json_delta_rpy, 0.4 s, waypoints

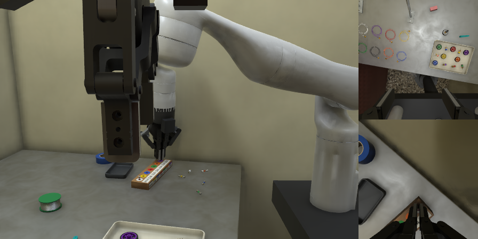R 487 -522 47, 7 -12 -99, -87 -50 0, 4. L 453 165 307, 0 0 -100, 0 -100 0, 85. Camera 416 404 368, 1 -97 -23, -100 -1 0

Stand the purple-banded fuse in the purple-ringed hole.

{"right": {"position": {"x": 0.0, "y": -0.1, "z": 0.0}, "rotation": {"roll": 0.0, "pitch": -0.1, "yaw": 0.1}, "grip": 0.22}, "left": {"position": {"x": 0.0, "y": -0.1, "z": 0.0}}}
